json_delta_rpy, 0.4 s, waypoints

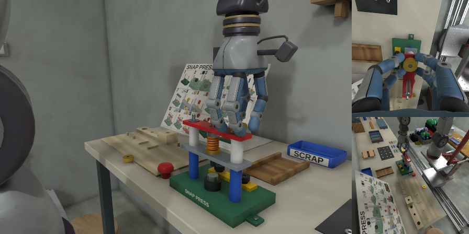R 665 -34 990, 0 0 -100, -99 -11 0, 20, tips 19 -19 146, 18 17 146, -18 18 146, -18 -18 146. Camera 325 -316 1104, 57 79 -22, 81 -59 -2

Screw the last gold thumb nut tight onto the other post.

{"arm": {"position": {"x": -0.3, "y": 1.2, "z": 17.7}, "rotation": {"roll": 0.0, "pitch": 0.0, "yaw": 0.3}, "grip": 0.28, "thumb": {"thumb_x": -0.5, "thumb_y": -7.8, "thumb_z": 0.6}, "index": {"index_x": 0.0, "index_y": 9.9, "index_z": 1.1}, "middle": {"middle_x": 0.0, "middle_y": 9.3, "middle_z": 0.5}, "ring": {"ring_x": 0.0, "ring_y": -9.4, "ring_z": 1.1}}}
